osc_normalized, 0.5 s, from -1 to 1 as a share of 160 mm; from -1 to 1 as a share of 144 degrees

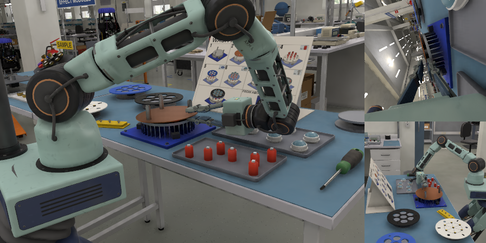R 430 107 73, -32 94 -9, 3 -9 -100, 14. Base. Camera -160 -727 371, 52 80 -30, 82 -56 -6

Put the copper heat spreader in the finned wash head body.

[0.023, -0.064, -0.058, -0.039, -0.013, -0.001, 0.71, 0.000, 0.000, 0.000]
